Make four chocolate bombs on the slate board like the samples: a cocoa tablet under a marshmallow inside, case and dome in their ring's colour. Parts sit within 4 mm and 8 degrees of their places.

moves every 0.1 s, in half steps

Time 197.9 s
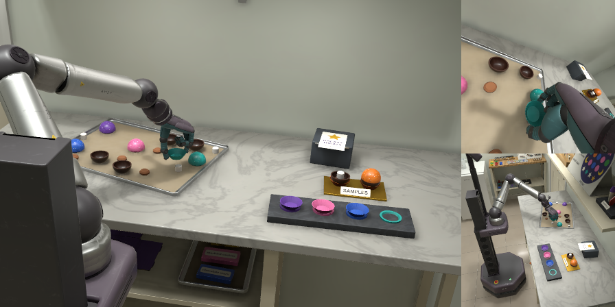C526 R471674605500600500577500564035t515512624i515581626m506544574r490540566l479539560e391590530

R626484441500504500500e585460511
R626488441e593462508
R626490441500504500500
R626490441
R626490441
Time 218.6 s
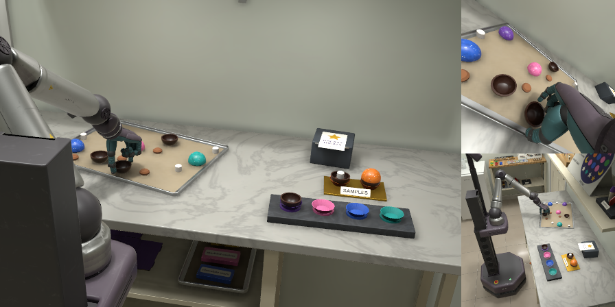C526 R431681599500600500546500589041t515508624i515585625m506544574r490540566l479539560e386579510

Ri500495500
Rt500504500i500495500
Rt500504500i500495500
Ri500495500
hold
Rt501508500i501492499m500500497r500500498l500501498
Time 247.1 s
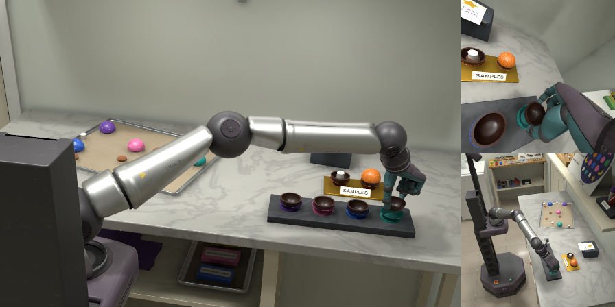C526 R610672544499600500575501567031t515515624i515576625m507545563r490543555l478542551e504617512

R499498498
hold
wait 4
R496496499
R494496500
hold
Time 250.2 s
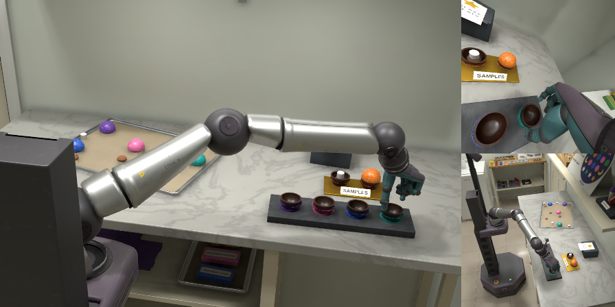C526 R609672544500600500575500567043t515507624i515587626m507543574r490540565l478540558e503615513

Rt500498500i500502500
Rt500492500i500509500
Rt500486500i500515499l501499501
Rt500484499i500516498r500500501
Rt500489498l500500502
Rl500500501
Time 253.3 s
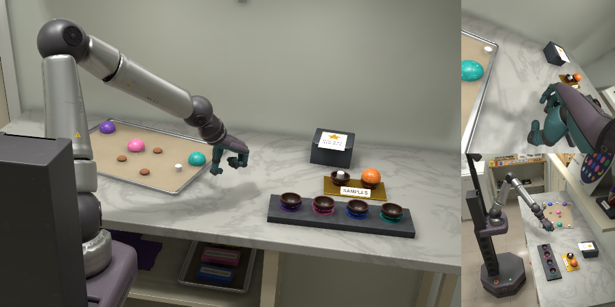C526 R503674578500600500580500560024t516520606i517574608m506544575r490540566l479539560e417575525

R374516540
R374514540500502500500
R374516540e377556495
R374516540500504500500
R374516540
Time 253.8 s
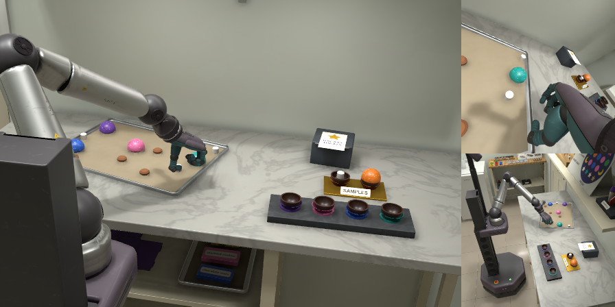C526 R475678587501600500581499558024t516520606i517574608m506544575r490540566l479539560e391585524

R376516539
R384518537501502502500
R395520533
R420522525
R445524517e458544494
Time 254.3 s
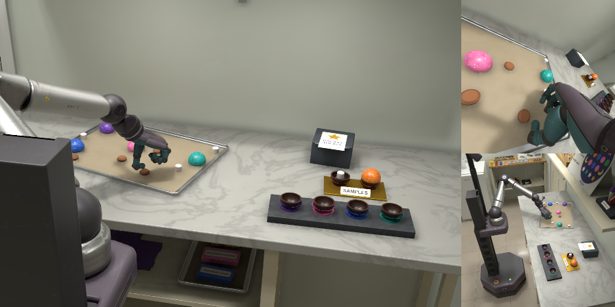C526 R450682595500600500582499557024t516520606i517574608m506544575r490540566l479539560e371599519

R473518507e477530499
R488510502500502500500e487516500
Re498504501
hold
hold
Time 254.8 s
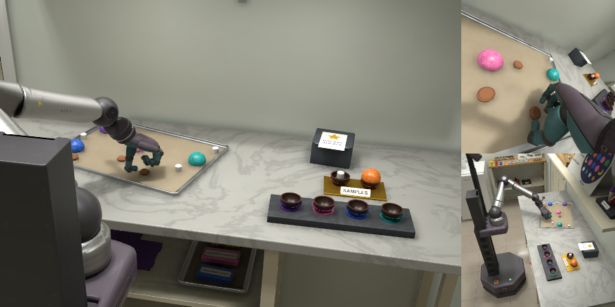C526 R446685597500600500583500556024t516520606i517574608m506544575r490540566l479539560e368602519

hold
hold
R506498498
hold
R506500498
R503500497
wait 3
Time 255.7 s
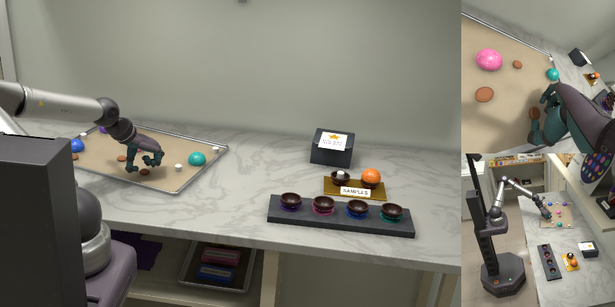C526 R447685596500600500583500556024t516520606i517574608m506544575r490540566l479539560e368602519

R501510497
R499520498
R501524497
R501518497
hold
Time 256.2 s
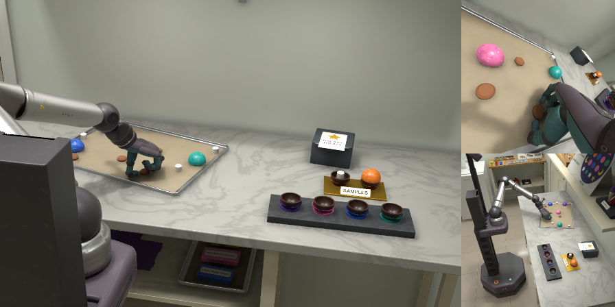C526 R447689596500600500583500556024t516520606i517574608m506544575r490540566l479539560e368603520

hold
hold
Rt501505500i501495500
hold
Ri501495500
Rt500502500i500495500
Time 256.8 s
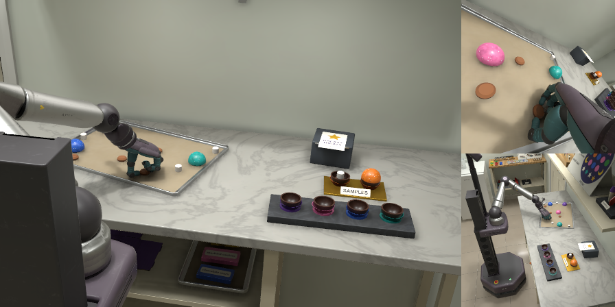C526 R447689596500600500583500556017t517525606i518568608m506544575r490540566l479539560e368603520

Rt500502500i500495500
Ri500495500
Rt500499499i500499499m500500499l500500499
Rt500500499i500499499m500500497r500501498l500500498
Rt500503499i500497499r500500497l501500497
R501494497m500500497r500500497
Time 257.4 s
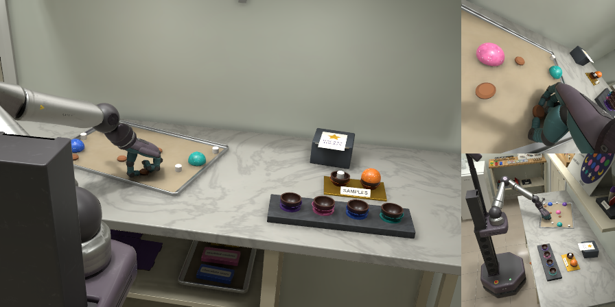C526 R447689596500600500583500556015t517525606i517566608m506544572r490540564l479539558e368603520

R503486497m500500497r500500497l501501498
R511474494m500500497l500501498
R526464488r500501498
R555464474e532464502
R586470460e554448512
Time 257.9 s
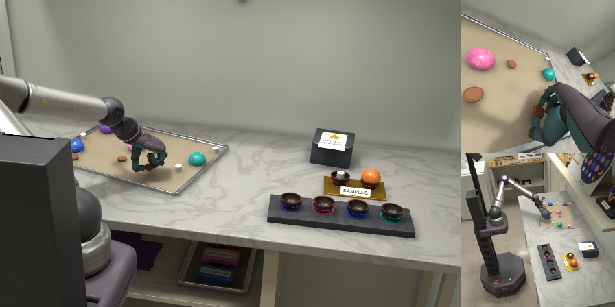C526 R453683594500600500583500556014t517526606i517566608m506544569r490541561l479540555e371599519

R610476451e577434520
R619478446e594426519
R620478443500498500500e605426513
R620480443e612430509
R623478444500498500500e616436503
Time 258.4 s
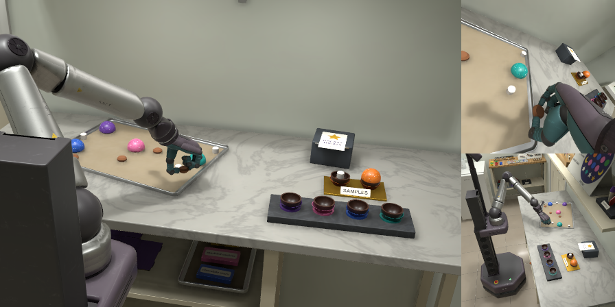C526 R479679583500600500582500557014t517526606i517566608m506544569r490541561l479540555e391584523

R623480444e619444498
R622480443500498500500e617452492
R622480443
R622480443
R623482444
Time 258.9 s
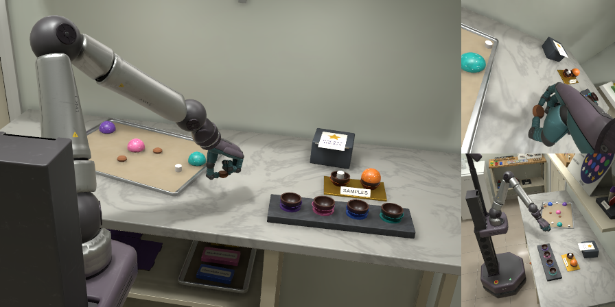C526 R506674571500600500582500558014t517526606i517566608m506544569r490541561l479540555e417573522

R623484444500498500500
R622488443e599496496
R622490443e595504502
R620496443e592512507
R615500447502498499500e591518509
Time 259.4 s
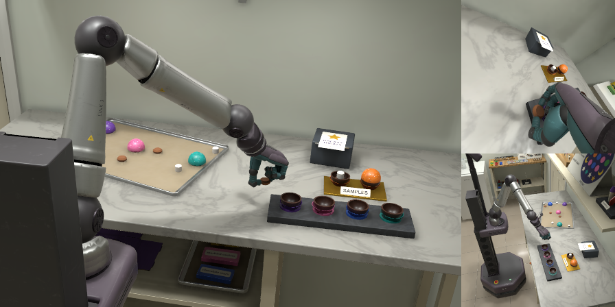C526 R530672560500600499581501559014t517526606i517566608m506544569r490541561l479540555e439572521

R606508450
R580516462
R552522473
R525518486
hold
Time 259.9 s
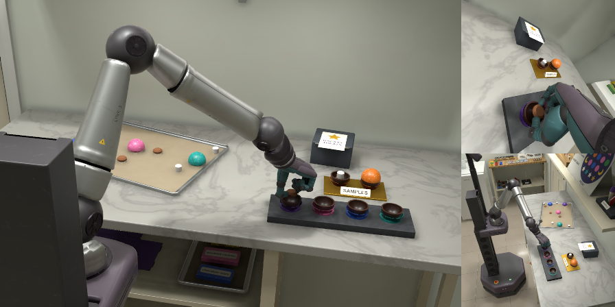C526 R547676552500600500580500560014t517526606i517566608m506544569r490541561l479540555e454576523

R501502497
hold
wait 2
Rt500501500i501496498
R496498499
hold
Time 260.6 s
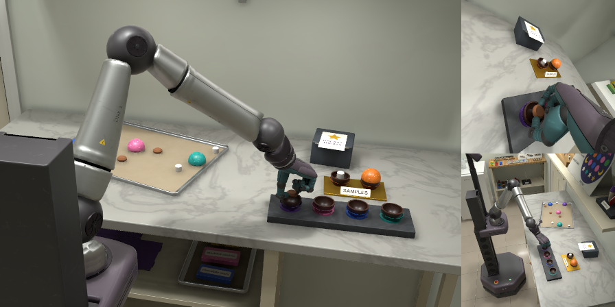C526 R547676552500600500580500559014t517526607i518566608m506544569r490541561l479540555e454576523

hold
hold
R499502498
R502506499
R502508499
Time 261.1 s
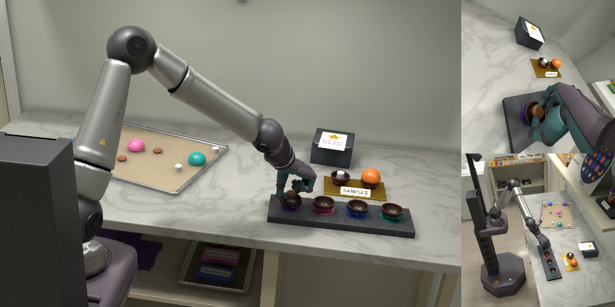C526 R547677553500600500580500560014t517526607i518566608m506544569r490541561l479540555e454576523

R502508499
R499504498
hold
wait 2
Rt499501499i500498499
R499496498t500499500i500499500
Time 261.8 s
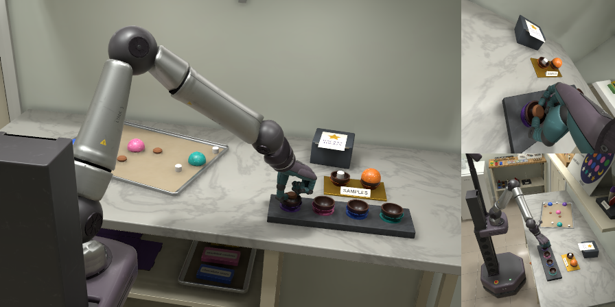C526 R547678553500600500580500559014t517526607i518566608m506544569r490541561l479540555e455577523

R499494498t500498500i500502500
R499492498t500495501i500504500
R499486498t499493500i499508500m500500501r500500501l500500501
R496480499t499496499m500500503r500500502l500500502
R478472515500498500500i499504500m500500504l500499503
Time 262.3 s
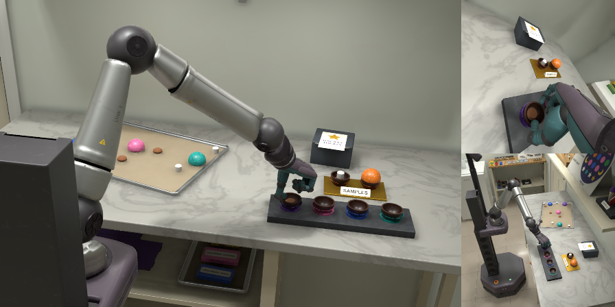C526 R547676553500600500580500559024t517519607i517573608m506544570r490541562l479540556e454576523

R456468535500496500500t500501499m500500504r500500502
R430470558500494500500r500500502l500500502
R413476569500492500500
R401484579500490500500m500500501r500500502l500500501e426490504
R397492581500490500500e427496508
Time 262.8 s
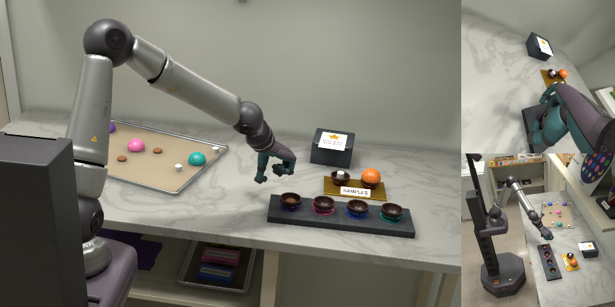C526 R532670565500600500578500563024t517520606i516574608m506544574r490541565l478539559e441573522

R398498582500490500500r500499501e428502512
R398502582500490500500e433504513
R400504582500490500500e435508514
R398506582500490500500e436514518
R400510582500490500500e435518520
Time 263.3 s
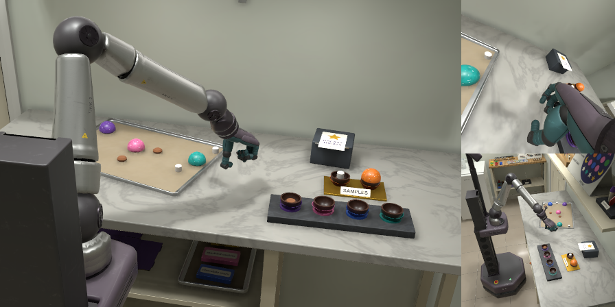C526 R510671583500600500573500569024t517520606i516574608m506544574r490540566l478539559e426574525

R400512582500490500500e436524522
R400512582500490500500e436528524
R400514582501488502500e436532524
R400514582503488501500e438534524
R402516581500490500500e439538526
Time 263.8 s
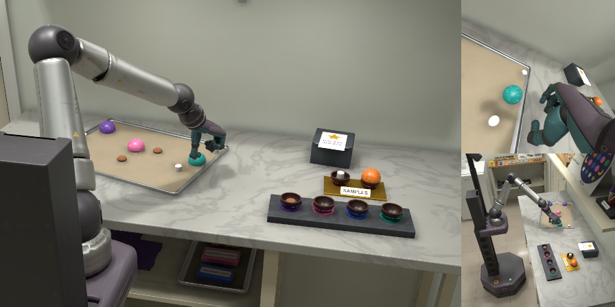C526 R488674602500600500567500575024t517520606i516574608m506544574r490540566l478539559e412580530

R400518582500490500500e441542525
R402518581500490500500e443546524
R402520581503490501500e445550524
R403520579503490501500e449552524
R406522576500490500500e453552523
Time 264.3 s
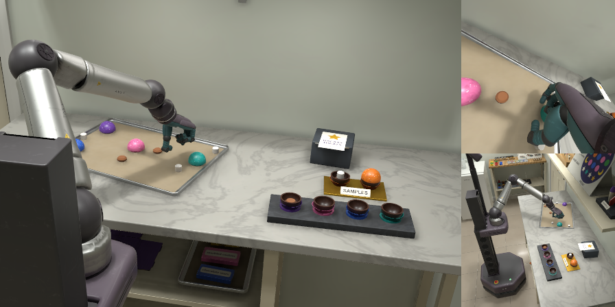C526 R465678620500600500561500579024t517520606i516574608m506544574r490540566l478539559e399590535

R417526568500492500500e461552523
R437530551500494500500
R460530534
R480520517
hold
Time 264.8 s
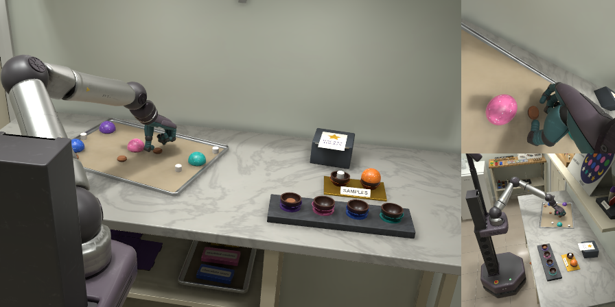C526 R452685631500600499557500582024t517520606i516574608m506544574r490540566l478539559e393599539

R500502500
hold
hold
R501498497
hold
R503496497
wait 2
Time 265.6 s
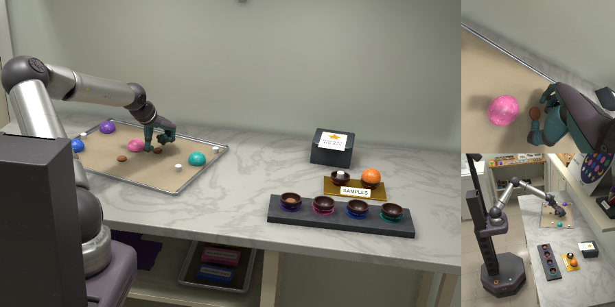C526 R452685631500600500557500582024t517520606i516574608m506544574r490540566l478539559e393599539

hold
hold
R501510497
R501522497
R501526497
R501518497
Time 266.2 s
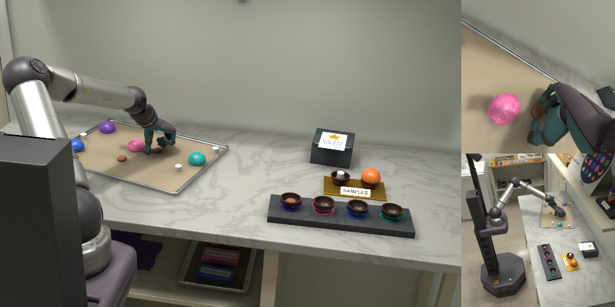C526 R452687631500600500557500582024t517520606i516574608m506544574r490540566l478539559e393600540

R501510497
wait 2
Ri500499500
hold
Rt501505500i501495500
hold
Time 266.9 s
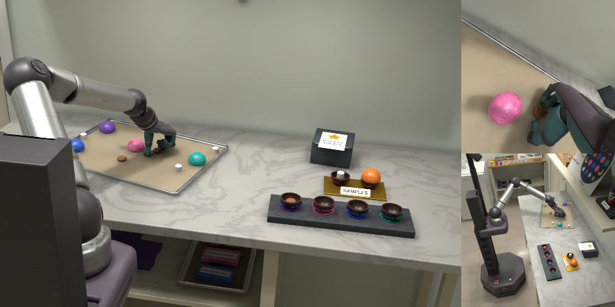C526 R452689631500600500557500582022t517521606i517573607m506544574r490540566l478539559e393601541

Ri500495500
Rt500502500i500495500
Rt500502500
Ri501496501
Rt499499500i500499500
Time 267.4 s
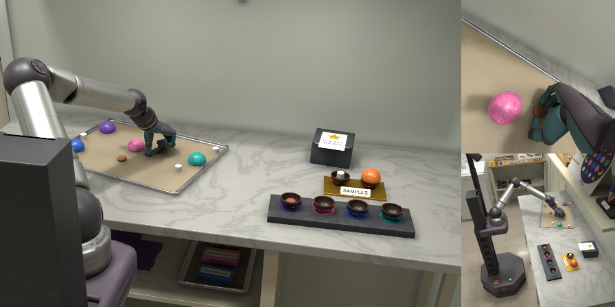C526 R452689631500600500557500582015t517525606i517567607m506544574r490540566l478539559e393601541

Rt499500499m500500497r500501498l501500498
R501498497t500502499i500497499r500500497
R501494497m500500497l501500497
R503484497m500500497r500500497
R508470493m500500497l500501498
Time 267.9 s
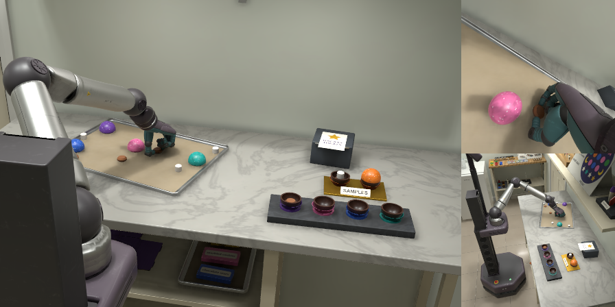C526 R452688631500600500557500582014t517526606i517566607m506544571r491540563l479539556e393600540

R519456488
R545452469r499501499
R572456448500502500500e536452482
R594462433e550446480
R602468426500504500500e559446479
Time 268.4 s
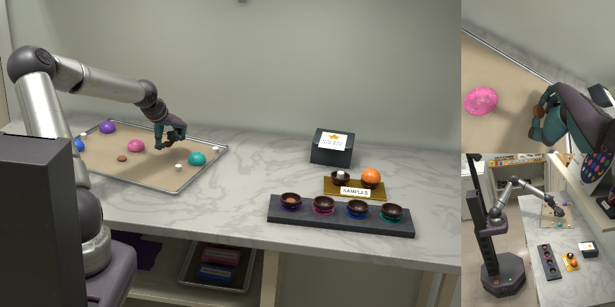C526 R463679624500600500558500582014t517526606i517566608m506544568r490541561l479540555e399592537

R608472422500504500500e567448479
R607476420500504500500e571450478
R609476421500504500500e572456477
R608478422500504500500e572460477
R609480421500506500500e572466477
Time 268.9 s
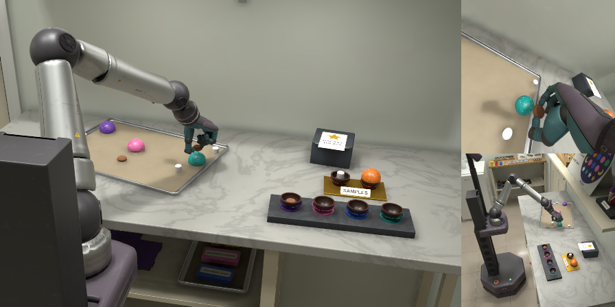C526 R486674607500600500560500580014t517526606i517566608m506544568r490541561l479540555e414581531

R608480422e572470477
R609482420500504500500e571476478
R608482422500504500500
R609484420500506500500
R608484422
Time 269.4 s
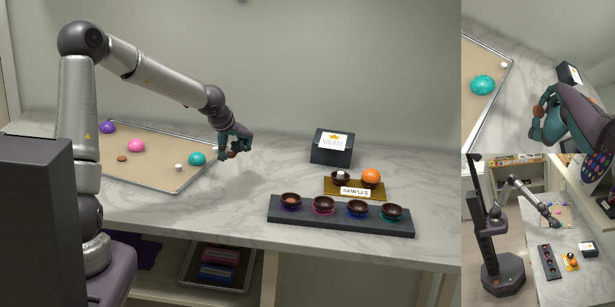C526 R510670590500600500563500578014t517526606i517566608m506544568r490541561l479540555e430575526

R609486421500504500500
R609488421500504500500
R609492420500504500500e568506495
R607494420500504500500e568510497
R607498420500504500500e571516499
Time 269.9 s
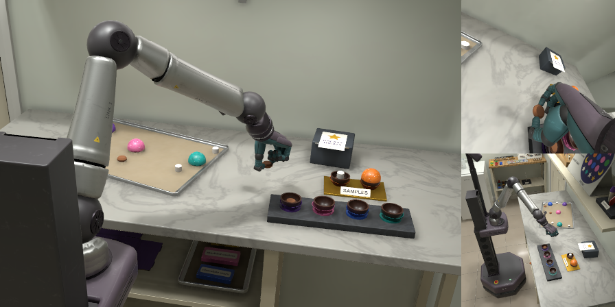C526 R534668573500600500565500576014t517526606i517566608m506544568r490541561l479540555e446575524

R607500420502506499500e575520497
R607506420
R608510422499504498500
R601518426499504498500
R590526434500504500500
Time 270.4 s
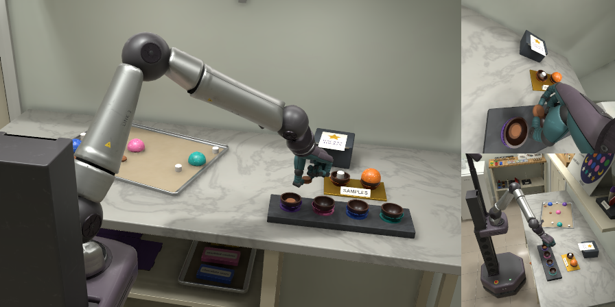C526 R556669558500600500568500574014t517526606i517566608m506544568r490541561l479540555e463581523

R564534450
R540536468
R517526486
hold
hold
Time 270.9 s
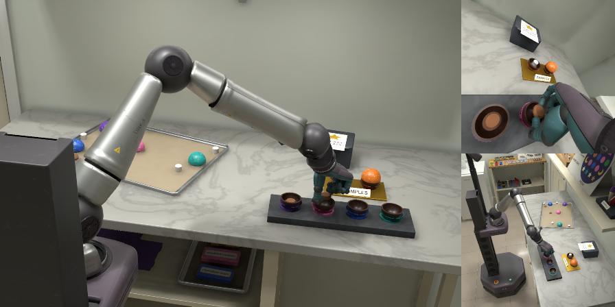C526 R568676550500600500569500573014t517526606i517566608m506544568r490541561l479540555e473586522

hold
R497498499
hold
R497498499
R496498499
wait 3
R499502498
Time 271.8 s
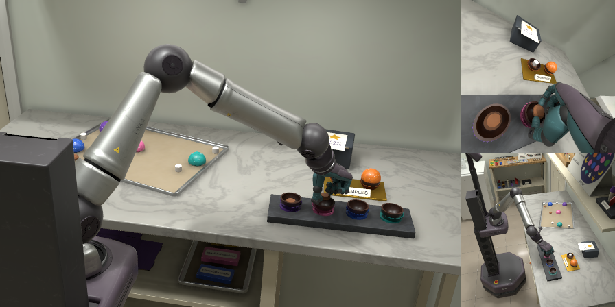C526 R568676550500600500569500573014t517526606i517566608m506544568r490541561l479540555e473585522

R499506498
R499508498
R499506496
hold
hold
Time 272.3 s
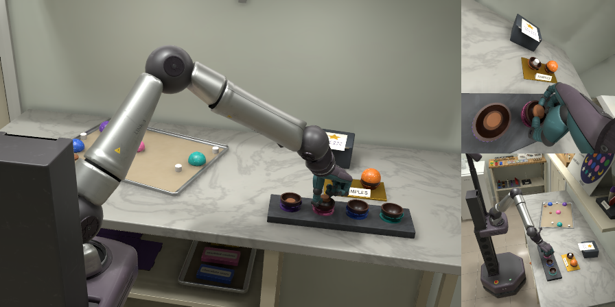C526 R568678550500600500569500573014t517526606i517566608m506544568r490541561l479540555e473586522

hold
Ri500498499
R497496499t500501500i500499500
R497494499t500499500i500501500
R497492499t500496501i500503500
R497486499t499494500i499505500
R494478502t499494500i499506500m500500503r500500502l500500502
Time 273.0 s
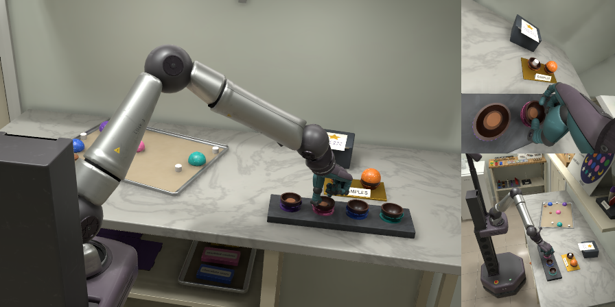C526 R568677550500600500569500573019t517523607i517569608m506544568r490541561l479540555e473585522

R473472513t499497500m500500504r500499503l500499503e470484505
R443470526m500500504e449472505
R410474541500498500500t500501500m500500503r500500502l501499502e426462504
R390480549r500500502e413456498
R379486555500496500500r500500502l500500501e410458495
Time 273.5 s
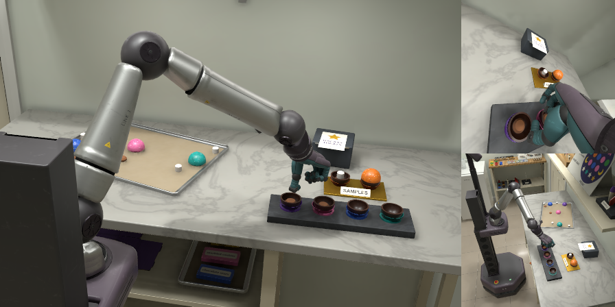C526 R552671557500600500568500573024t516520607i516574608m506544574r490540565l479539559e461579522

R375492556l500500501e411462490
R375496556e412466488
R374498559500498500500e416472487
R374500559500496500500e419476488
R375504556
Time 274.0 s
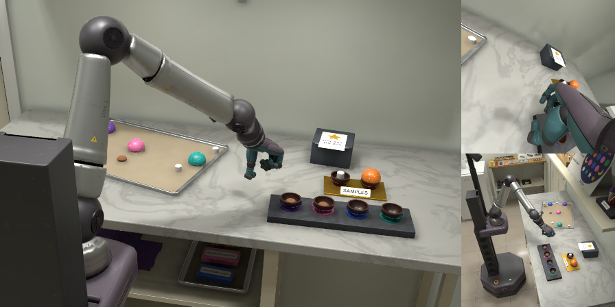C526 R524671570500600500567500575023t516520607i516574608m506544574r490540566l479539560e442571519

R375506556
R375508556500498500500
R376508558500496500500
R376510558
R376510558e411516511
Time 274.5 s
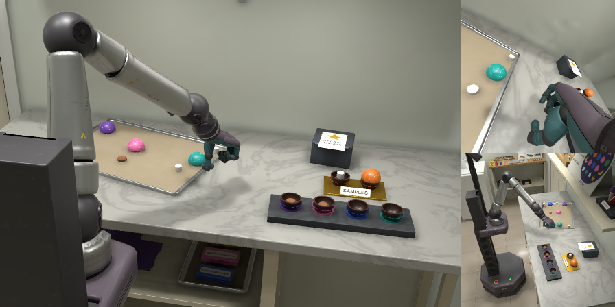C526 R497673583500600500565500576023t516520607i516574608m506544574r490540566l479539560e425570518

R376512558501498502500e406522513
R378512557500496500500e402528514
R378514557
R378514557500496500500
R376514558
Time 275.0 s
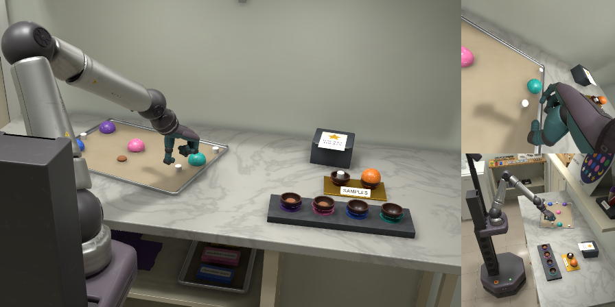C526 R469676596500600500563500577023t516520607i516574608m506544574r490540566l479539560e403576520

R377514556
R377514556500498500500
R377516556500496500500e406564500
R380516557e412568500
R387518554e423568501
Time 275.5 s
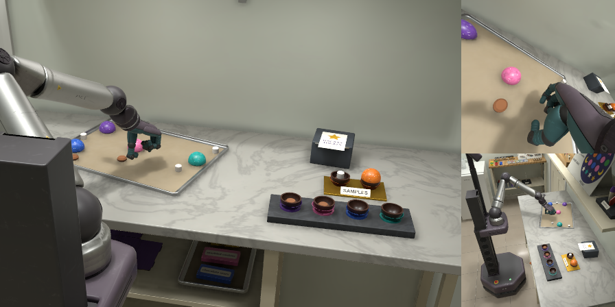C526 R442680609501600500562500579023t516520607i516574608m506544574r490540566l479539560e382589521

R396520550501498502500e435564501
R419524536
R445526524
R474520510
R491510505
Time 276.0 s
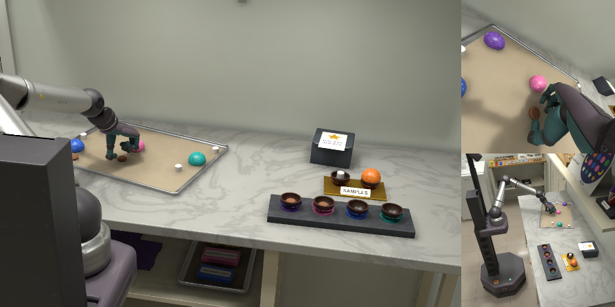C526 R427685616500600500561500579023t516520607i516574608m506544574r490540566l479539560e372600521

hold
hold
R501498497
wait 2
R503498497
R505498496
hold
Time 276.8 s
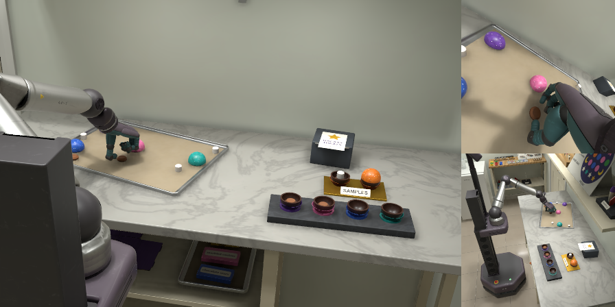C526 R427685616500600500561500579023t516520607i516574608m506544574r490540566l479539560e372600521

hold
hold
R501510497
R501520497
R501524497
R503518497
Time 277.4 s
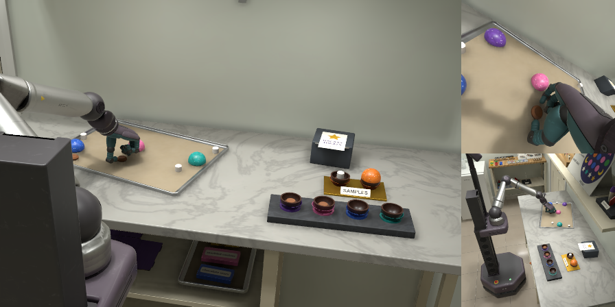C526 R427688616500600500561500579023t516520607i516574608m506544574r490540566l479539560e372600522

hold
hold
R501500497
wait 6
Rt501505500i501495500
hold
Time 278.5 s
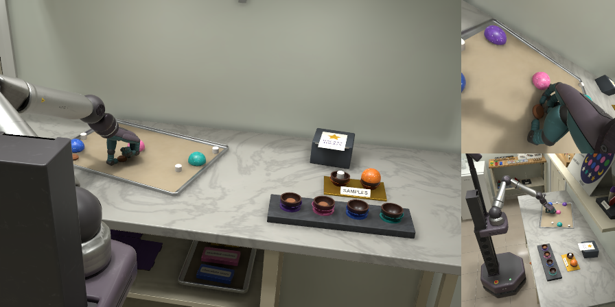C526 R427689616500600500561500579020t517523607i517571607m506544574r490540566l479539560e372601523

hold
R502500499t500502500i500495501
hold
Rt499497500i500495500
Rt500499499i500499499
